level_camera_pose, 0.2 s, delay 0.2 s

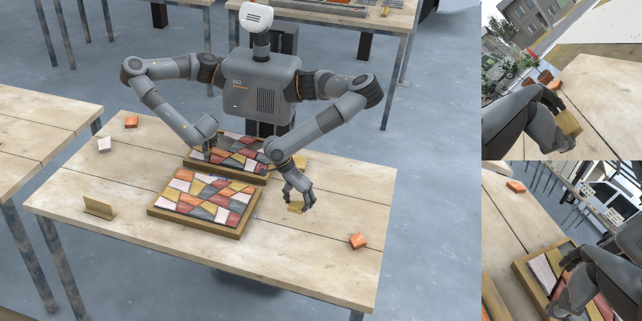R -136 1148 1484, 1 100 -1, 0 1 100, 74, tips 17 1 124, 28 91 125, 6 92 125, -13 40 67. L 194 1130 1166, 1 100 -1, -87 2 50, 49, tips 17 -12 124, 26 -78 125, 6 -78 124, -14 -42 56. Base. Camera 1190, 0 63 78, 100 0 0
R466787621501600499500501600074t500500500i500500500m500500500r500500500 L548783541501600499413502550049t500500500i500500500m500500500r500500500 B500500500

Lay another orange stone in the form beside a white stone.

R448787621501600499469501595074 L535782561501600500417501555035t501483498i499509499m500509498
